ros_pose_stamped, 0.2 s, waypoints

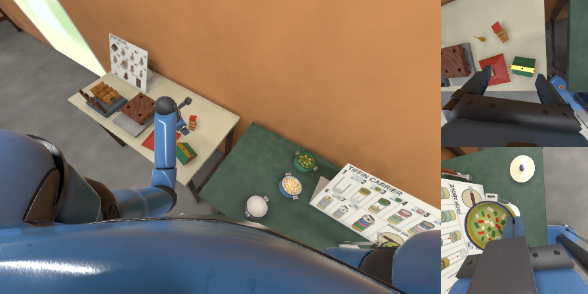R 115 -586 247, -9 -35 -93, -93 36 -5, 5. L 547 301 294, 35 7 -94, -64 -72 -29, 94. Base. Camera 95 12 965, 48 10 -87, 20 -98 0
right_pose: {position: {x: 0.1151, y: -0.5860, z: 0.2471}, orientation: {x: 0.552, y: -0.813, z: 0.123, w: 0.139}}
right_gripper: {position: 0.0048}
left_pose: {position: {x: 0.5468, y: 0.3009, z: 0.2935}, orientation: {x: -0.914, y: 0.364, z: -0.152, w: 0.097}}
left_gripper: {position: 0.0940}
base: {forward: 0.0000, left: 0.0000, turn_left: 0.000}

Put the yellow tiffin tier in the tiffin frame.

right_pose: {position: {x: 0.1150, y: -0.5850, z: 0.2369}, orientation: {x: 0.552, y: -0.813, z: 0.126, w: 0.138}}
right_gripper: {position: 0.0000}
left_pose: {position: {x: 0.5466, y: 0.3013, z: 0.2935}, orientation: {x: -0.914, y: 0.364, z: -0.152, w: 0.097}}
base: {forward: 0.0000, left: -0.0002, turn_left: 0.000}
